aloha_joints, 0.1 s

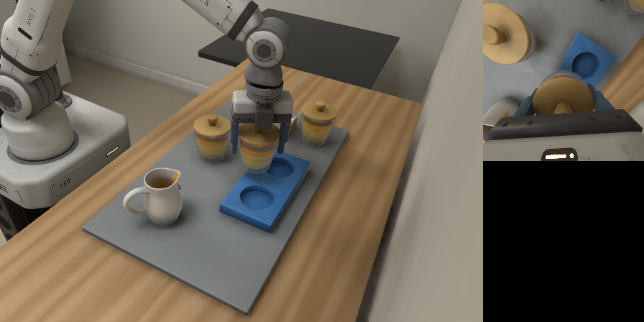R joints -15 25 95 0 60 70, 584 141 915, 0 0 -100, 82 58 0, 86. Torso joints 379. Camera 856 -452 1394, -36 69 -62, 86 50 6
[-0.262, 0.441, 1.663, 0.003, 1.039, 1.218, 0.79, 0.379]

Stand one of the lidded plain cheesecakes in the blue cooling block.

[-0.241, 0.438, 1.667, -0.002, 1.037, 1.199, 0.69, 0.379]
